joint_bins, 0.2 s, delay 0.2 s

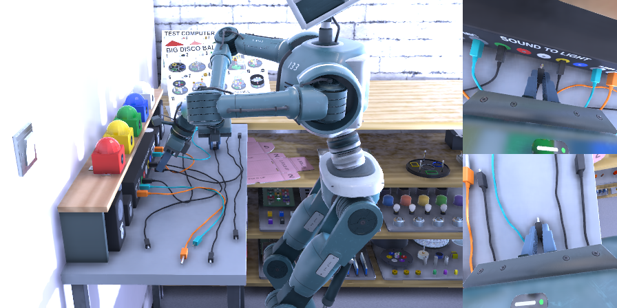R joints 97 37 -125 120 -106 91 -8, 359 -248 15, 4 -50 -86, -100 -8 0, 12. L joints 92 13 -110 96 56 -69 95, 515 -3 47, 51 -1 -86, -1 -100 0, 12. Torso joints 400. Base. Camera 271 1647 780, 1 -92 -39, -100 -1 -1

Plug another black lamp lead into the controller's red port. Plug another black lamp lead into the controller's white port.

128 128 128 128 128 128 128 0 127 127 128 123 129 130 124 0 128 128 128 128
